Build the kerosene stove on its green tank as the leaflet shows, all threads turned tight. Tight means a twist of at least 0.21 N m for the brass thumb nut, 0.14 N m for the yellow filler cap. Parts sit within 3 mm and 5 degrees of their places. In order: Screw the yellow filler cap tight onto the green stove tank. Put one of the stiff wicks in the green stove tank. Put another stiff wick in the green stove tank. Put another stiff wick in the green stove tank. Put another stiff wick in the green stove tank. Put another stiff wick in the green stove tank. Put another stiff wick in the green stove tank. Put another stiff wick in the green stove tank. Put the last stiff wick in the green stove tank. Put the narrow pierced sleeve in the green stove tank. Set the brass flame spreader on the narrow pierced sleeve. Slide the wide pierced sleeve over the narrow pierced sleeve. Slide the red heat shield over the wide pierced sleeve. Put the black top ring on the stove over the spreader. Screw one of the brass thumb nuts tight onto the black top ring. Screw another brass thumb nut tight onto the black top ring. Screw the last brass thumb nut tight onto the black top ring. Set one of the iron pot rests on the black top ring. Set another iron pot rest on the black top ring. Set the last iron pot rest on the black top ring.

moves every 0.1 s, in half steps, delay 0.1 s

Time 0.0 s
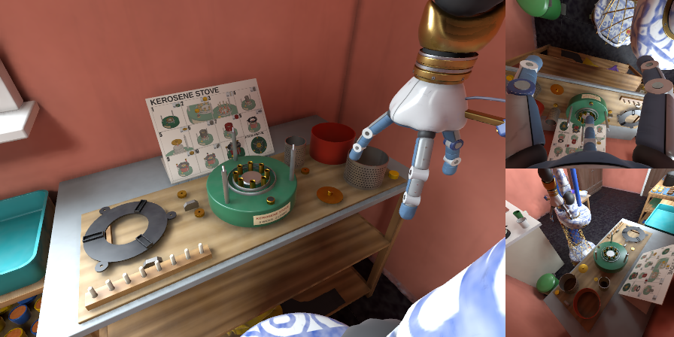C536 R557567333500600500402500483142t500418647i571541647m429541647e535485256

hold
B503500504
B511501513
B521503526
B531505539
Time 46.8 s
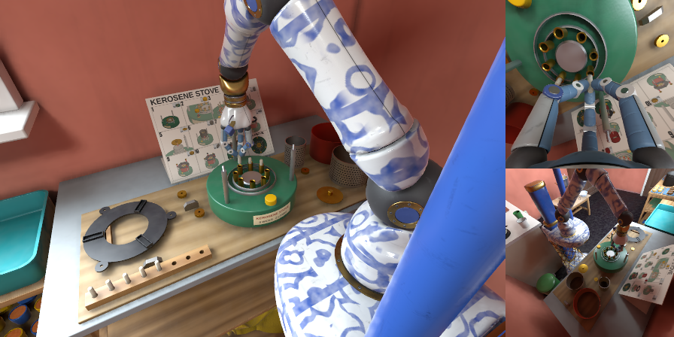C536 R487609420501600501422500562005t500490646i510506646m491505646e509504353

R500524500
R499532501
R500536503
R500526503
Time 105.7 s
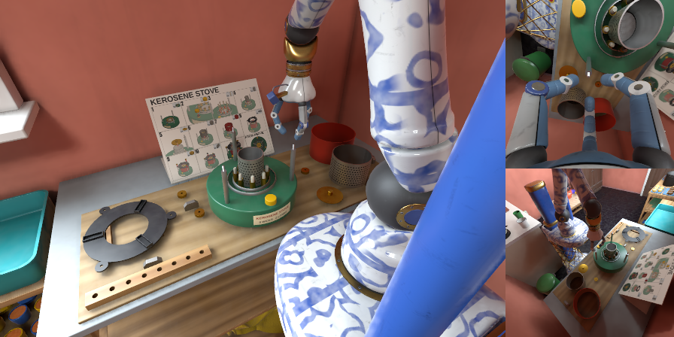C536 R529588412500600501477499597039t500473646i524514646m476514646e536488339

R588560496500520500500t500501502i499500502m501499502e487510535
R576572497500520500500t500504499i493496498m506496498
R568582497501518499500t500501500i499500500m501500500
R554592498501516499500
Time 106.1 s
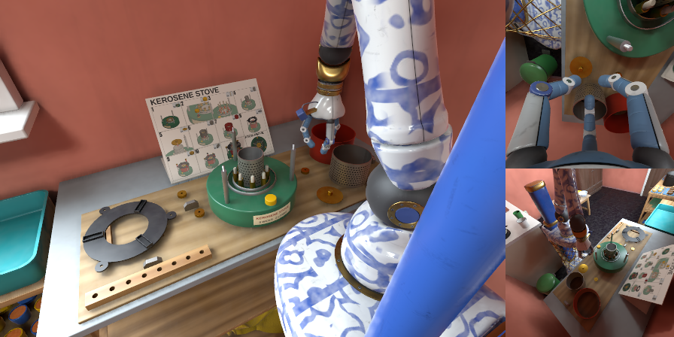C536 R548601411500600500490500600030t500477647i519511647m480511646e534490346

R542598498501514499500
R528600499501514499500
R517598499500512500500
R508582500500508500500
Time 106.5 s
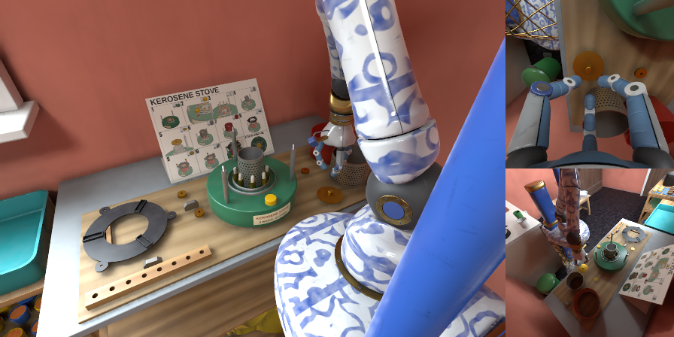C536 R557621410501600500501500600029t500477647i519512646m480512646e530497362

R506560500500506500500
R501532499
hold
hold
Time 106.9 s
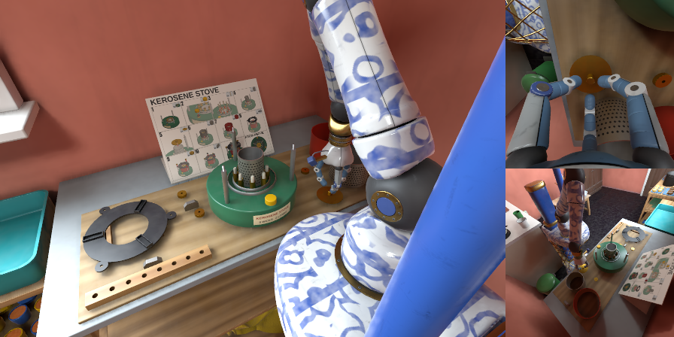C536 R559635410501600499506501600029t500477647i519512646m480512646e530504373

hold
R499512501
R497524503t500503500i498499500m502499500
R500530503t500505500i496497500m503498500
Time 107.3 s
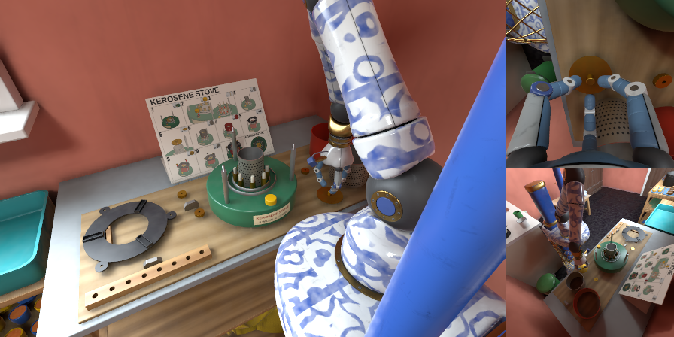C536 R559636410501600500506500600029t500477647i519512646m480512646e531504374

R500528500m504498500
R500518500t500505500i496497500m504498500
Rt500505500i496498500m504498500
Rt500505500i496498500m504498500
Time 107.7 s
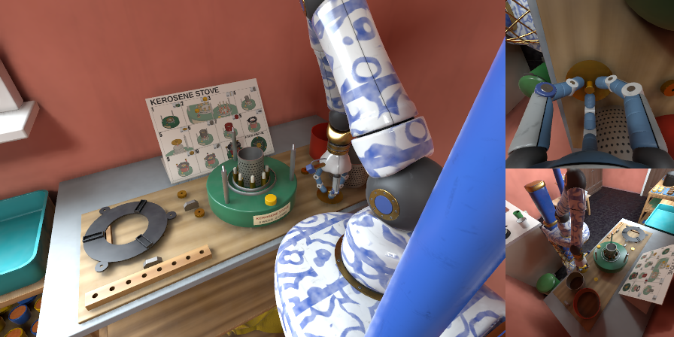C536 R559641410501600499506500600021t500482647i516509646m484510646e532507378

Rt500505500i496498500m504498500
Rt500503500i496498500m504497500
Rt500499500i498499500m499500500
R500498500t500506497i493496496m507495496
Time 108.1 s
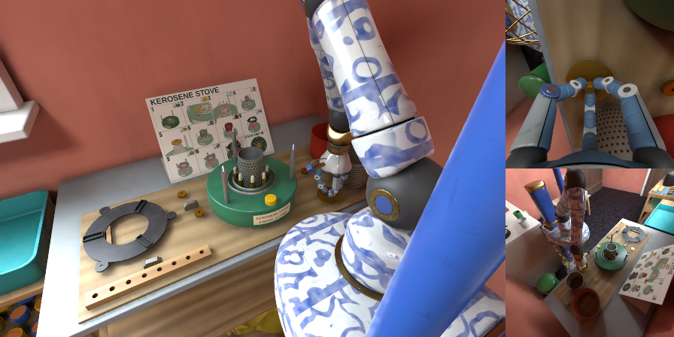C536 R558641410501600499506500600013t500486647i512507647m487508647e532507378

R500478500501498499500t500512493i486492491m514492491e491488481
R500450500501496499500t500517491i481489487m520489487e488474459
R497416500500492500500e490458437
R497396500499488501500e498448419
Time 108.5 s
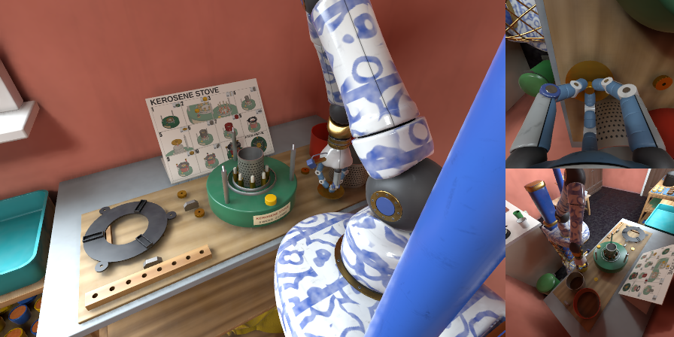C536 R558634410502600500504500600010t500488646i511506646m488507646e530505374

R492386500500484500500e506448411
R483386501500480500500e516452409
R469388501499478499500e523456413
R458394502499478499500e530464419
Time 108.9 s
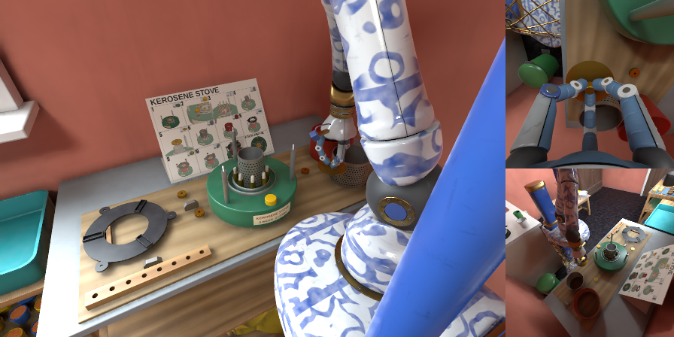C536 R555611410501600501491499600009t500488646i511507646m488508646e532494356

R441404503499478499500
R425418505500478500500
R408434505500476500500
R395450505500476500500
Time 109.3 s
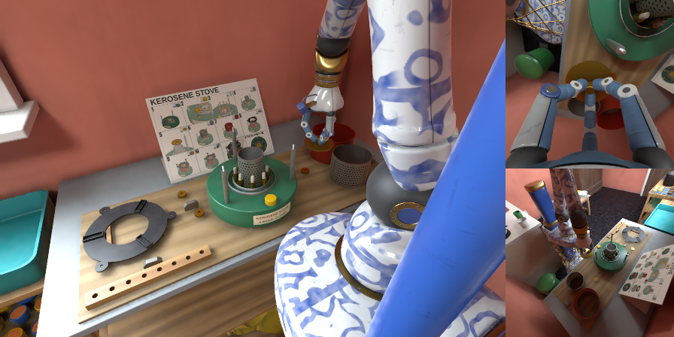C536 R542592411501600502476499597009t500488646i511507646m488508646e539488341

R390470505497476500500
R386482506499478501500
R383488507499478501500e443516502
R385492504500480500500e439520504
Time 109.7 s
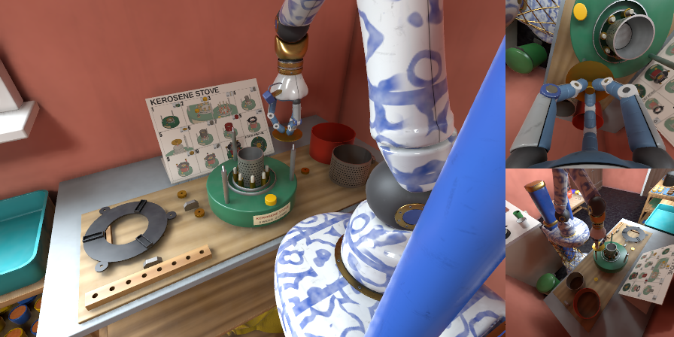C536 R519586412501600501460500592009t500488646i511507646m488508646e535488339

R395514505500482500500e437526510
R407538504500484503500e438528514
R442552504500488503500
R473554503500492503500
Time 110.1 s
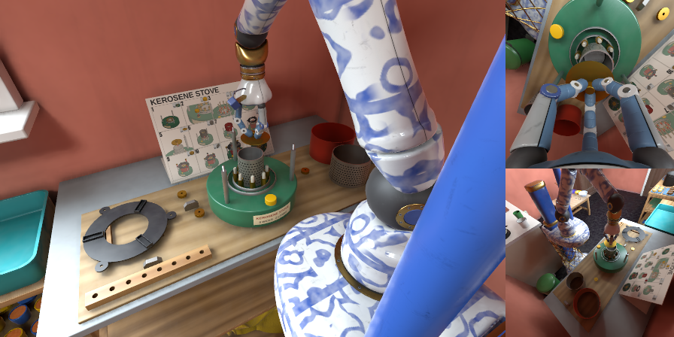C536 R498590413501600501449500586009t500488646i511507646m488508646e521494341

R494536500
hold
hold
hold
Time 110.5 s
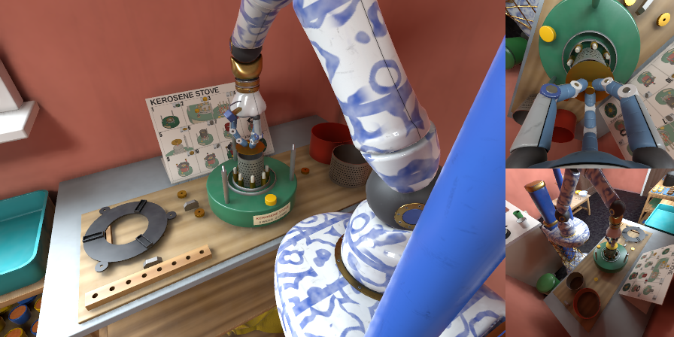C536 R496597413500600501447500585009t500488646i511507646m488508646e517496343

hold
hold
R501510501499500499500
R501520501496500499500
R500526500i483488488m518488488
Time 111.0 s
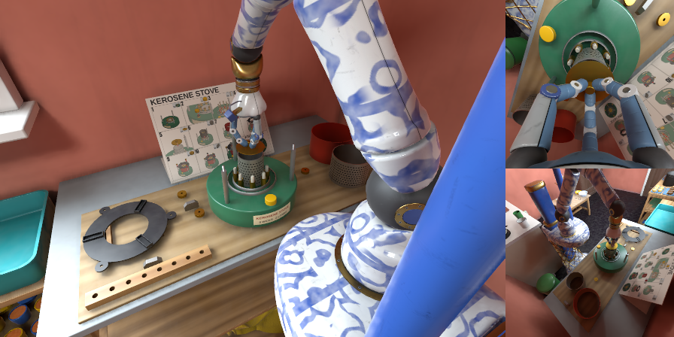C536 R496597413501600500447500585009t500488646i511507646m488508646e516496343

R500522500
R501514499
hold
hold
